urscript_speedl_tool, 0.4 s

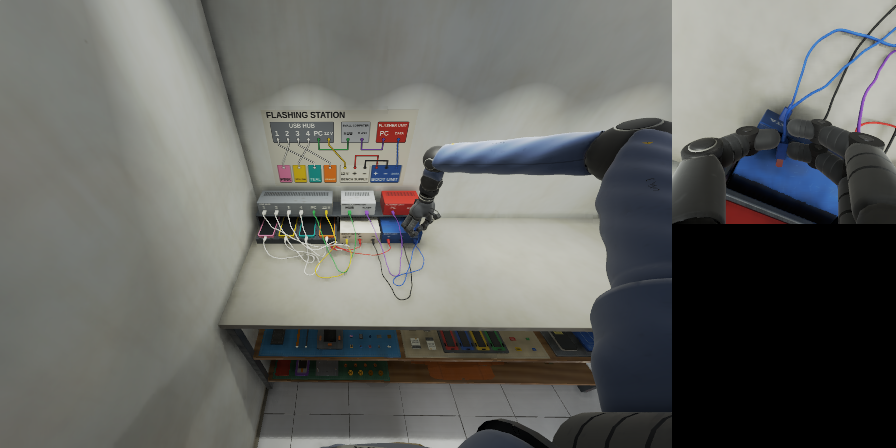R 361 692 758, 0 100 0, -91 0 -42, 7, tips 0 -16 159, 15 13 160, -15 14 161. Base. Camera 766, 0 65 76, 100 0 0

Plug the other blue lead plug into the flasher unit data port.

speedl(in_tool([0.000, 0.000, 0.000, 0.00, 0.00, 0.00]), a=5)
rq_move(255)
set_thumb([0.000, 0.009, -0.006])
set_index([0.000, -0.010, -0.005])
set_middle([0.000, -0.008, -0.004])
set_base([0.000, 0.000, 0.000])
